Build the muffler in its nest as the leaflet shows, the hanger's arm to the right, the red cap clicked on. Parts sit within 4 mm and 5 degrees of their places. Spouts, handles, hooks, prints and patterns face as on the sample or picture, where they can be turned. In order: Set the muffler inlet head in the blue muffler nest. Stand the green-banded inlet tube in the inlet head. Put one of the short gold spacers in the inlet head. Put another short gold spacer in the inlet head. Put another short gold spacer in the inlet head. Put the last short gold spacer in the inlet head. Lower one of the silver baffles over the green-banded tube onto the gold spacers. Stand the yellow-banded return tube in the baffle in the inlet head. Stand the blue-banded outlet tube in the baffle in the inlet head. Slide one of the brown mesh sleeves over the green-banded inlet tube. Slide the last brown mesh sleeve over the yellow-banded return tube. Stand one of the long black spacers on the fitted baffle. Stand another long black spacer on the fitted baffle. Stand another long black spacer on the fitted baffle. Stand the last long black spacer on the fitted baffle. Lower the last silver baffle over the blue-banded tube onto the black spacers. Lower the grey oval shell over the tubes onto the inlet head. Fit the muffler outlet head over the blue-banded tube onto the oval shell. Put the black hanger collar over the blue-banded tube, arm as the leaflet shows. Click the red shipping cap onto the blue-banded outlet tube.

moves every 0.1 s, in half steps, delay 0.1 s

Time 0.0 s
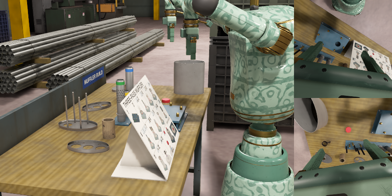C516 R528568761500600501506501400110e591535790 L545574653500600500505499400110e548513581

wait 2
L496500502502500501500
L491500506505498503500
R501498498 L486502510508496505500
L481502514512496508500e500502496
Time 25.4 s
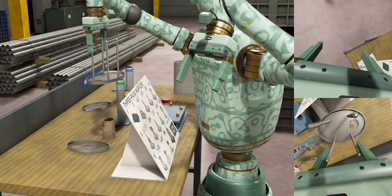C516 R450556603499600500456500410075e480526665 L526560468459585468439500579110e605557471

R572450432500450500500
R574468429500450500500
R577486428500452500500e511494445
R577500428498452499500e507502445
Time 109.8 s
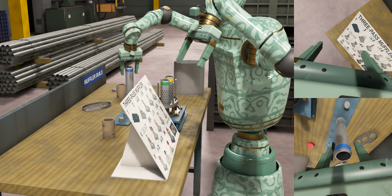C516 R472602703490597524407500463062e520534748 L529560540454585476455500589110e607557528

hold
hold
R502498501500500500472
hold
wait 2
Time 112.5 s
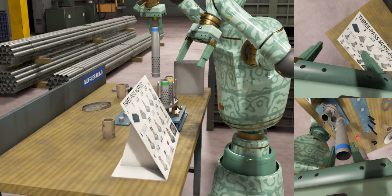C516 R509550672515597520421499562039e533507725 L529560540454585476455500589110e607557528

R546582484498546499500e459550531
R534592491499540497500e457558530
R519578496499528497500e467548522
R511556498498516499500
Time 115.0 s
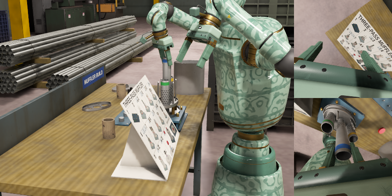C516 R519584668522597512452500588051e520527733 L529560540454585476455500589110e607557528

hold
R498488499
R493468496
R490450494
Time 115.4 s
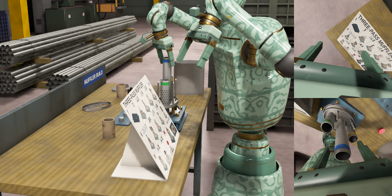C516 R519584668522597512452500588078e520527733 L529560540454585476455500589110e607557528

R487440494
R481444493500508500500
R469454492500524500500
R449470491502542501500
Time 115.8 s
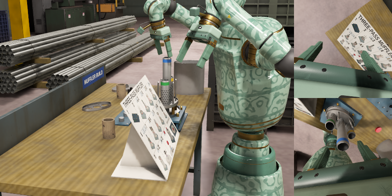C516 R516572667522597511454500589078e523521731 L529560540454585476455500589110e607557528

R425486488502558501500
R413508487500566500500
R409530489499570502500
R413552492501570503500
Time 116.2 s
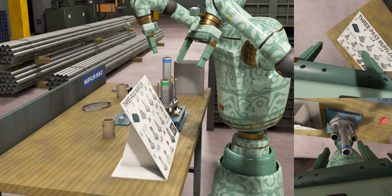C516 R502569664525597502491500600078e522522727 L529560540454585476455500589110e607557528

R418570495501570503500
R422580495501568503500
R424586496499568502500
R426588497499568502500
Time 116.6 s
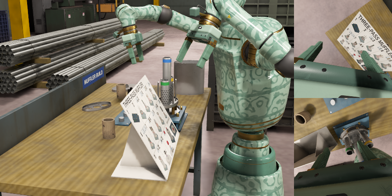C516 R484582662522597490541500591078e516533725 L529560540454585476455500589110e607557528

R430588498501568503500
R430590498501568503500
R430592498499568502500
R435590498499568502500
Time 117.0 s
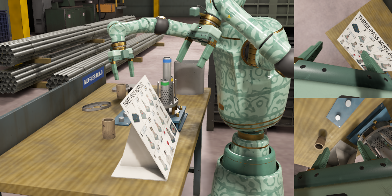C516 R468601662514597481580500560078e512546723 L529560540454585476455500589110e607557528

R437592498501570503500
R448580500501562503500
R465558499499548502500
R481534500499530502500
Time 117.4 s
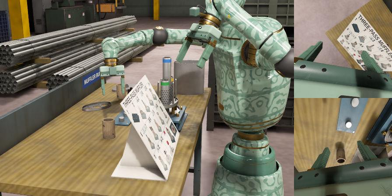C516 R455619662504597476599500516078e511559718 L529560540454585476455500589110e607557528

R494514498
hold
hold
R502498501500500500500
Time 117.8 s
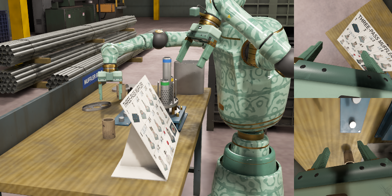C516 R453624661500597476600501503078e511562717 L529560540454585476455500589110e607557528

B501498504
B502494516
B504488533
B507482549
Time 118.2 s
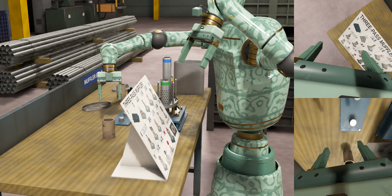C516 R452624658501597476600501506078e509562717 L533560539454585475452500588110e609557528

B509478560
B510476567
B509476566
B509477561
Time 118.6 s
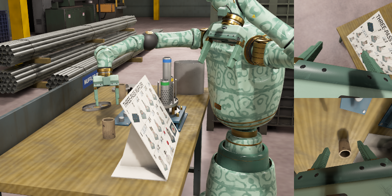C516 R451624636505597476597501524078e498562705 L552560533460585467437500578110e627557536

B507481550
B505487536
B502494518
hold
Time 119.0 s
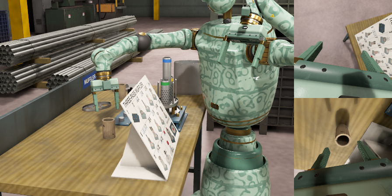C516 R453624620508597477593501537078e490562693 L567560532464585462428500569110e643557546

hold
hold
hold
hold
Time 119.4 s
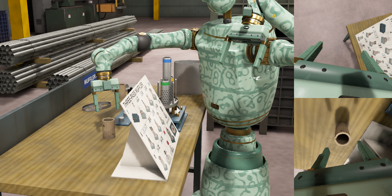C516 R453624620508597477593501537078e489562692 L567560532464585462428500569110e644557546

R503520499
R504540498
R502554497
R501556498
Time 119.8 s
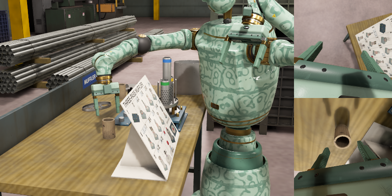C516 R454629620508597477593501537078e490564692 L567560532464585462428500569110e644557546

R502546501
R501532503
R499516502
hold
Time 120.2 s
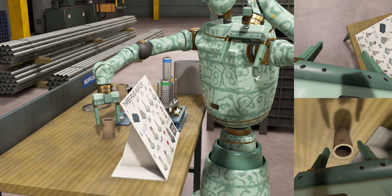C516 R454638620508597477593501537078e491570690 L567560532464585462428500569110e644557546

hold
R502498501
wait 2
R502500501500500500472
hold
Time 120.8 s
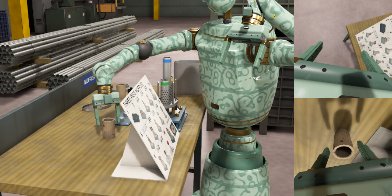C516 R454638620508597477593501537078e491571690 L567560532464585462428500569110e644557546

hold
R500498500
R500496500
R502480501500496500500
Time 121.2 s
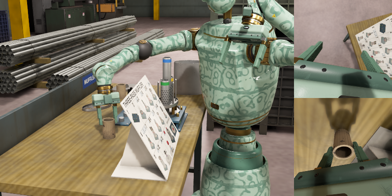C516 R454639620508597477593501537054e491571690 L567560532464585462428500569110e644557546

R505460503500490500500
R517436511500468500500
R529420521500446500500
R541410533500434500500
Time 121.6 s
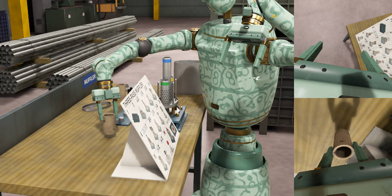C516 R455631620511597478589501546055e490566692 L567560532464585462428500569110e644557546

R549408538500430500500
R552408541501428498500
R554406542501426498500
R556406543499426497500
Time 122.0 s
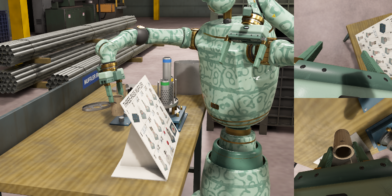C516 R464613628519597486555501583055e487553700 L567560532464585462428500569110e644557546

R556408546499426497500
R557416544501426498500
R560418543500426500500
R566422542500428500500
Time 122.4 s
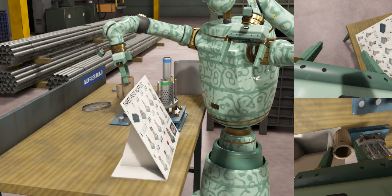C516 R476594637524597499504500600055e488539706 L567560532464585462428500569110e644557546

R571424541500428500500
R578432538501428498500
R582442536501426498500
R585460533501426498500
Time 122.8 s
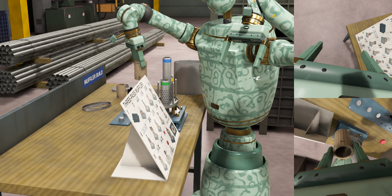C516 R491579645521597511453500589055e492527711 L567560532464585462428500569110e644557546

R585480533501428498500
R580504530500428500500
R574522526500430500500
R555530518501444498500
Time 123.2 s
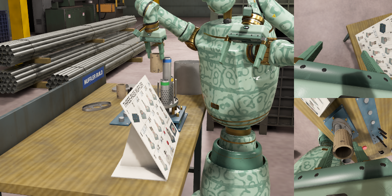C516 R508575652512597520415499552055e495521713 L567560532464585462428500569110e644557546

R533528512499462497500
R516518505499478497500
hold
hold
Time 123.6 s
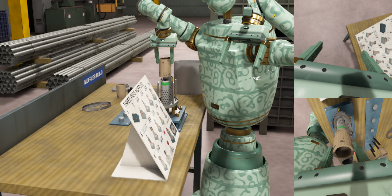C516 R516580655506597523403500524055e495522712 L567560532464585462428500569110e644557546

hold
hold
R498508499501500503500
R498518499
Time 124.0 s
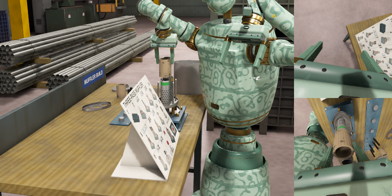C516 R516580655506597523403500523055e495522712 L567560532464585462428500569110e644557546

R500522500
R500522500
R500522500
R502524501
